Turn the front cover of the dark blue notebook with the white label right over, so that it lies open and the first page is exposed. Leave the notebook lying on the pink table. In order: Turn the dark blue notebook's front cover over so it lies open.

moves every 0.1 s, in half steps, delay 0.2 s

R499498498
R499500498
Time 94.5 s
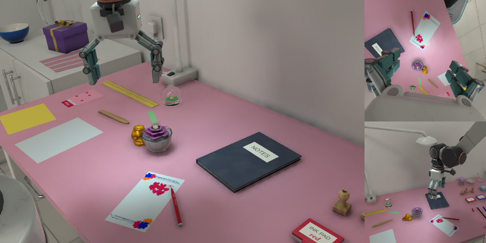C529 R466581449500600500400500510120e427441376

R501510498e501514502
R501522498e500528500
R501534498e500538500
R499542498e502542507
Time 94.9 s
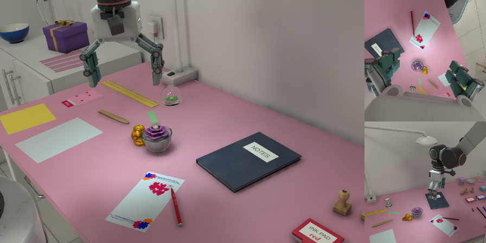C529 R466584449500600500400500510120e427442376

R499548498e506544510
R501546498e504544509
R501540498e501542504
R499536498e499540502
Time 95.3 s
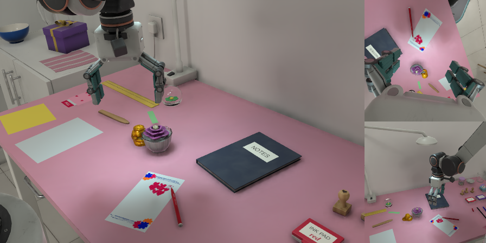C529 R466594449500600500400500510120e427451377

R499536498e501540502
R500538500e501540502
R500534500e501538502
R499534498e500538500
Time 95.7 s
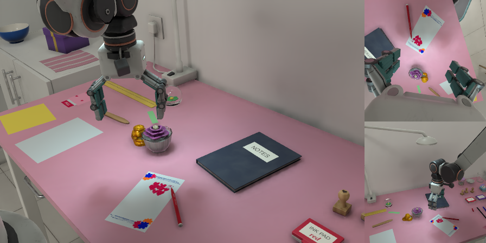C529 R466603449500600500400500510120e428460377

R499534498e500540500
R501536498e500542500
R501540498e501542502
R501538498e501540502
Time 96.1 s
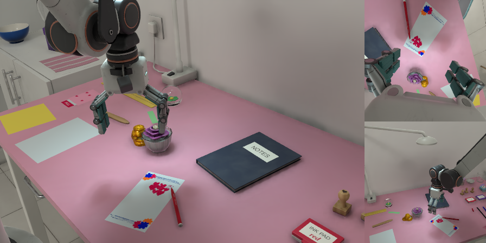C529 R466612449500600500400500510120e428469377

R499534498e500538500
R499528498e497538495
R499520498e494532490
Re497516495
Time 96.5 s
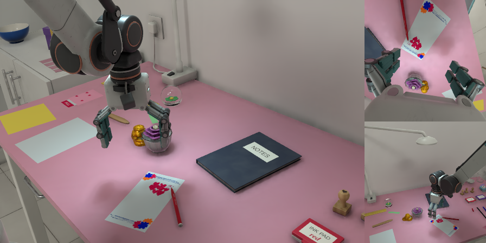C529 R466620449500600500400500510120e428478377

hold
R500498500
hold
hold
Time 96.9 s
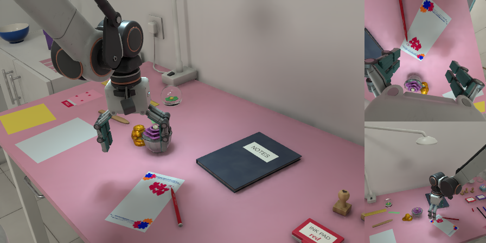C529 R466622449500600500400500510120e427482376

R521502497503506503485
R546502500504512507470
R572500502507518512500
R588496502509522515460
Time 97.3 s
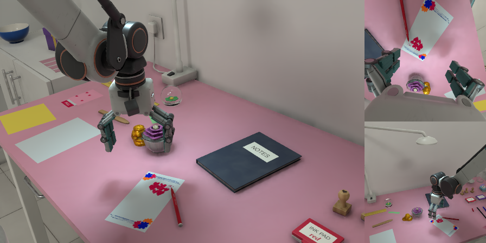C529 R469623449498600501401498513119e428482376

R597492501509524515477
R597488502509524513484
R597486502509524513500
R597484502509524513481
